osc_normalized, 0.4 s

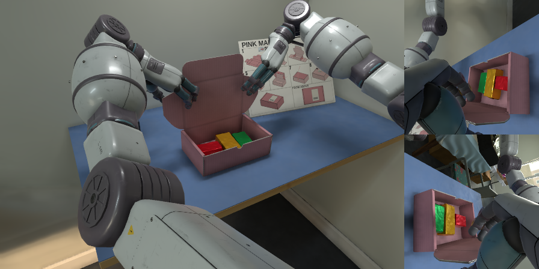R 932 -195 185, 39 41 -82, -69 72 3, 63, tips 22 16 153, 30 99 155, 6 99 155. L 945 76 184, 38 -42 -83, 73 69 -1, 61, tips 21 -17 153, 30 -99 155, 6 -99 154. Base. Camera 252 357 541, 74 -40 -54, -47 -88 0

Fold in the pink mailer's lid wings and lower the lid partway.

[0.002, 0.022, -0.002, 0.000, 0.000, 0.000, -0.04, 0.000, 0.000, 0.000, 0.000, 0.000, 0.000, 0.000, 0.000, 0.000, 0.003, -0.027, 0.005, 0.000, 0.000, 0.000, -0.03, 0.000, 0.000, 0.000, 0.000, 0.000, 0.000, 0.000, 0.000, 0.000, 0.000, 0.000, 0.000]
